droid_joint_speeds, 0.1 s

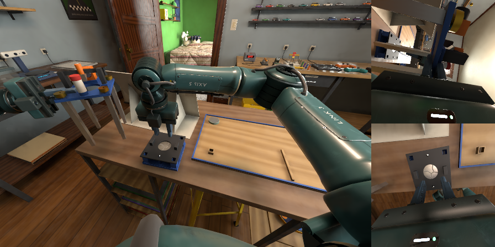R joints 98 17 -86 97 -92 98 -78, 453 -21 138, 17 -7 -98, -39 -92 0, 37. L joints 60 48 -36 69 -34 79 -161, 551 231 264, 10 -100 1, -1 1 100, 8. Torso joints 273. Base. Head -13 38. Camera 114 -20 434, 77 -18 -61, -23 -97 0

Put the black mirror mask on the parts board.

[-0.14, -0.71, -0.08, -1.14, -0.04, -0.12, -0.31, 0.67, -0.05, 0.05, 0.03, 0.03, 0.00, -0.08, -0.02, 1.00, 0.000, 0.000, 0.000, 0.00, 0.00, 0.00]
